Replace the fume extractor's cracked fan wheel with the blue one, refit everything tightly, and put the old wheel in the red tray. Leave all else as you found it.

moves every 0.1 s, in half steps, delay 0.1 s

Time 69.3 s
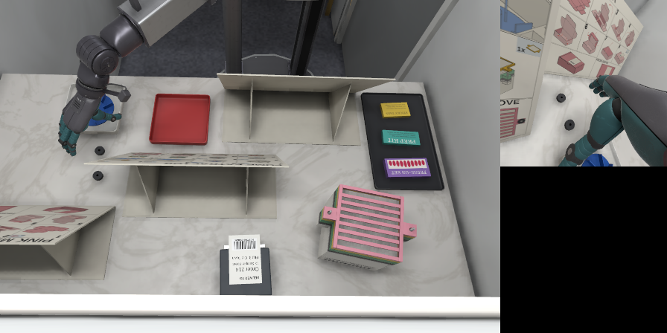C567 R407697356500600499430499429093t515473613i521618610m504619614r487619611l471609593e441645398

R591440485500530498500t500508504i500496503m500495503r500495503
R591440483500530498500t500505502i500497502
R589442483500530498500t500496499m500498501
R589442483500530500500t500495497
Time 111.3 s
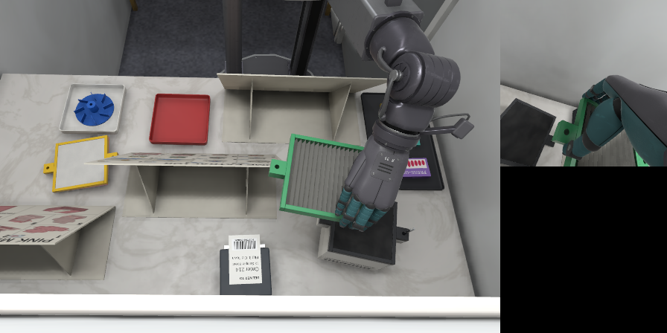C567 R553641295502600501465502406084t514495623i521593622m504596623r488599619l473588605e557597345

R397484537500498500500
R397492537500498500500
R397498537500498498500
R397502537t504568480
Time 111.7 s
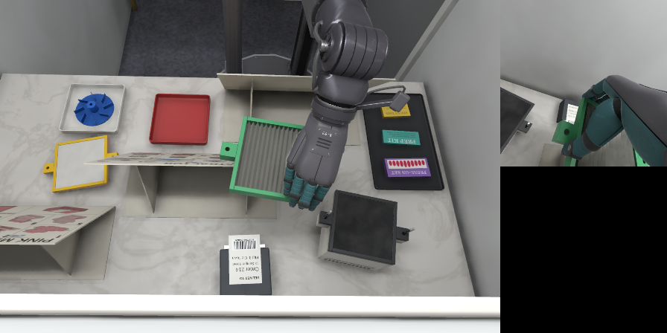C567 R531638303503600501467502406084t514495623i521593622m504596623r488599619l473588605e537594353

R397504537502498500500
R397504537502496500500
R395506539
R395506539500498500500
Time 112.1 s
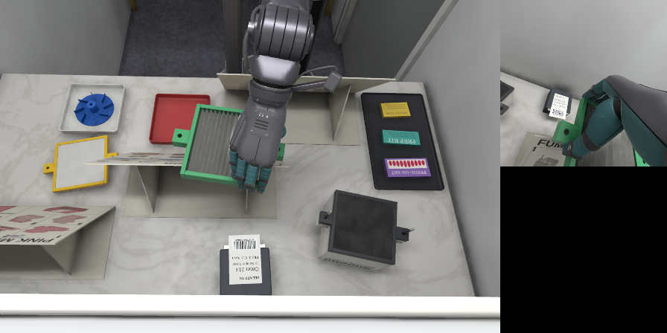C567 R509639311505600501469503405084t514495623i521593622m504596623r488599619l473588605e517595361

R397506537
R397506537502498500500
R399506537502496500500
R397506539
